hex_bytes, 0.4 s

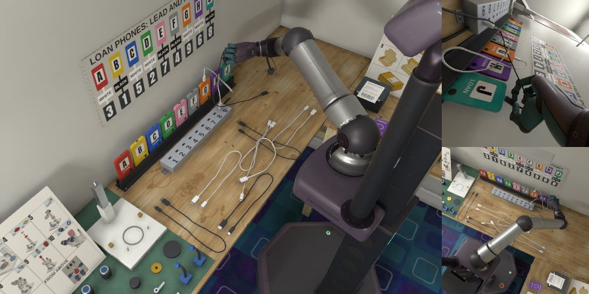R 13 992 1346, -82 25 52, -56 -18 -81, 0, tips 15 36 105, 23 50 107, 6 44 69, -10 40 62, -21 40 55. Base. Camera 1168, 0 76 65, 100 0 0

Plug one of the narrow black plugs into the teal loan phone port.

7BF8147FC800800800FFF8008008008008008008008017DC80280C7D87F58077DD800800800
